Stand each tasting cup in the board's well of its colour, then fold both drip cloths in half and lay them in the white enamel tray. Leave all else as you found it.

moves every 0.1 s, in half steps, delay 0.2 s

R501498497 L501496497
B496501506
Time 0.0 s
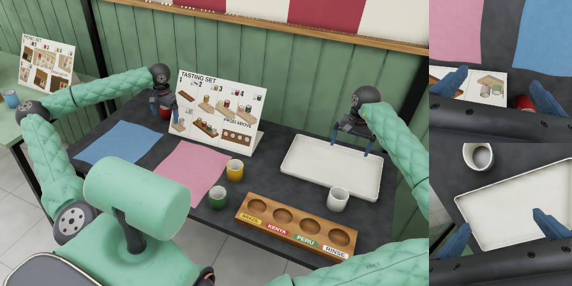C540 R622699474500600500415500552110e636663349 L444712542500600500415500553110e328674495

B487502519
R495494496 B479502530
B478502531
B487502519
hold
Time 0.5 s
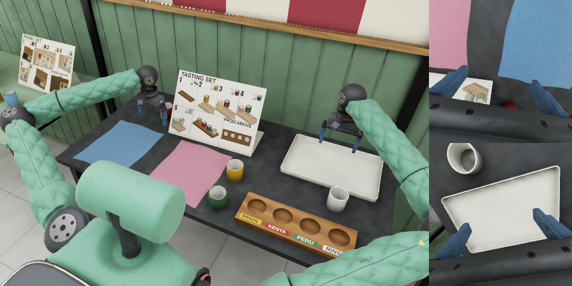C540 R608699480500600500411500546110e631663356 L425711536500600500411500546110e312674481

hold
hold
hold
hold
R494488492
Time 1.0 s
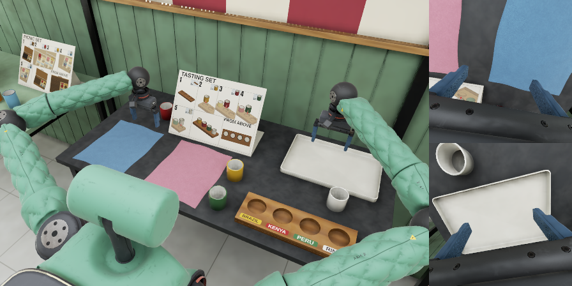C540 R607700482500600499411500545110e630663359 L423712536500600499411500545110e310674479

hold
hold
hold
hold
R480498489
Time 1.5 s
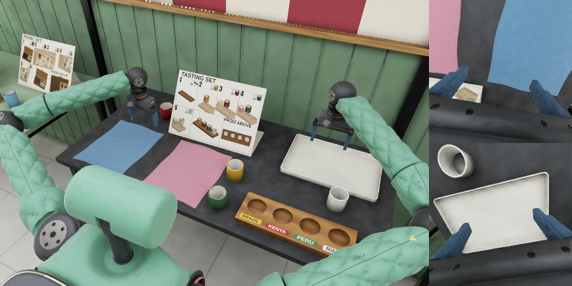C540 R606699482500600500411500545110e630663358 L422712535500600500411500545110e310674479

R457502482
R431510474
R413514469
R403516465
R403514465501500502496e497502512
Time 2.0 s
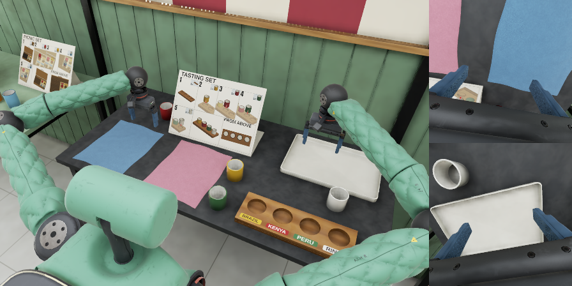C540 R592702477501600500411501545110e630664357 L422712535500600500411500545110e310674479

R400516464e494496516
R399514463
R397516463
R400516464 L501496497
R398516465e488498536
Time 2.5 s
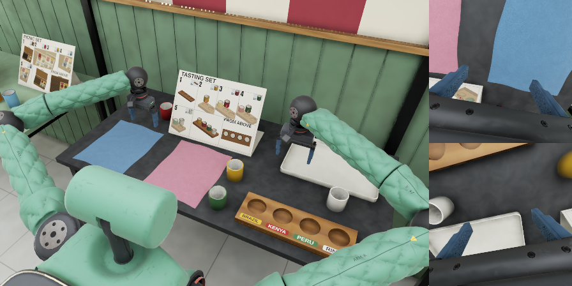C540 R566706468500600500411500545106e629663359 L422712535500600500411500545110e310674479

R401514466e483492541
R397514463500500500497e482492543
R397516463e482498548
R397516463e479498554
R398516465e477492555
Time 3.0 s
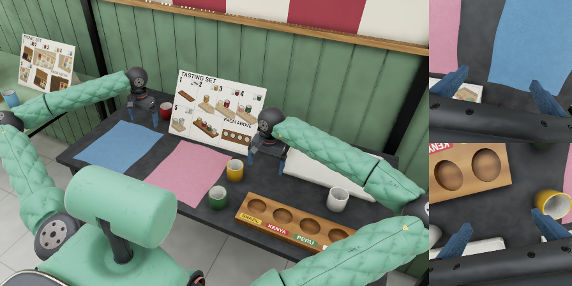C540 R539712459501600500411501545106e626660367 L422712535500600500411500545110e310674479

R398516465e472492559
R403514465e469494563
R400514464e465494567
R405514466e466492564
R428510473499500503497
